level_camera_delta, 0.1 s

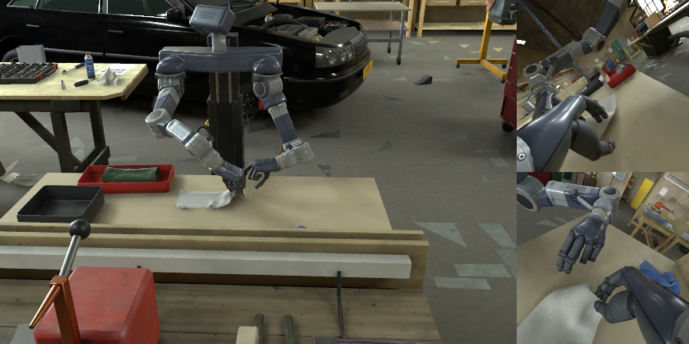R -98 855 1663, 1 98 20, 100 0 -5, 1, tips 17 39 124, 25 55 125, 9 55 126, -10 43 56, -22 42 51. L -36 876 1765, -48 88 -2, 88 48 4, 40, tips 15 -20 125, 23 -74 126, 7 -74 125, -10 -40 66, -21 -39 60. Base. Camera 1744, 0 43 90, 100 1 0

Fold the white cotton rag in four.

R503507499496500500499t500523490i496487494m496488494r500500500l500500500 L498496500501500490501t500500500i500500500m500499500r500500500l500500500
